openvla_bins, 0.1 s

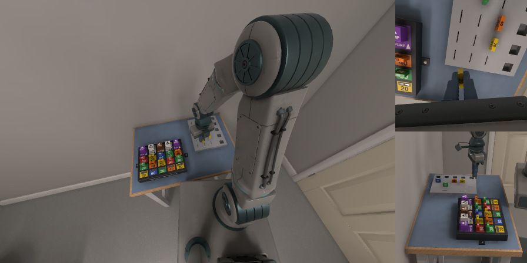R 23 41 712, 0 58 81, 87 -40 28, 8. Camera 709, 0 -59 -81

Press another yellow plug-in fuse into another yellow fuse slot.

110 136 122 128 115 113 0
